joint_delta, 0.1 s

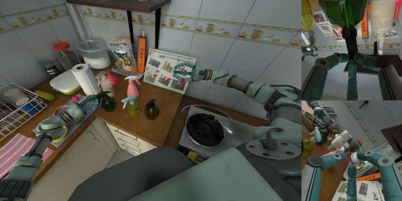R joints 41 71 -54 79 -20 66 123, 542 -365 299, 52 85 1, 79 -49 37, 26, tips 0 -21 147, 18 10 146, -18 11 146. L joints 38 28 -39 63 -55 52 -1, 650 105 163, 49 -87 0, 81 45 -38, 11, tips 0 13 146, 10 -9 147, -13 -5 147. Torso joints 500. Base. Head -22 49. Camera 98 -31 673, 61 -25 -75, -38 -92 0

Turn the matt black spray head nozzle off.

R500500500500500500500499t500500500i500500500m500500500 L500500500500500500500505t500503500i504499500m498498500 B500500500
